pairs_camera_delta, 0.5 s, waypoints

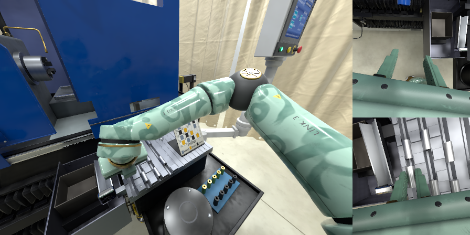R -165 171 391, -27 60 75, 82 -27 51, 17. L -413 135 95, -20 54 82, 92 -18 34, 50. Base. Head -23 29. Camera 543, 0 -88 -48

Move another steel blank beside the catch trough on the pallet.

R: position x=-7 y=-2 z=+9 rotation rx=+0.5 ry=-0.2 rz=+0.4 grip=-17 | L: position x=+0 y=+0 z=+0 rotation rx=-0.1 ry=+0.1 rz=+0.0 | base forward=+0 left=+0 turn_left=+0.0
